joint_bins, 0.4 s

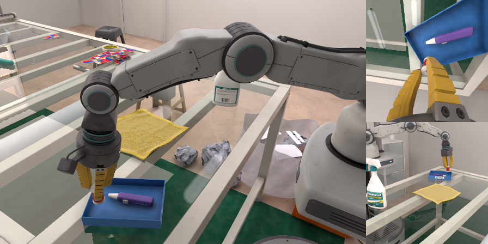R joints -38 70 43 57 109, 551 387 862, 13 10 -99, -93 -33 -15, 24. Torso joints 497. Camera 164 684 1338, 42 -73 -54, -86 -51 3

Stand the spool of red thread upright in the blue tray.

128 130 129 125 128 32 128
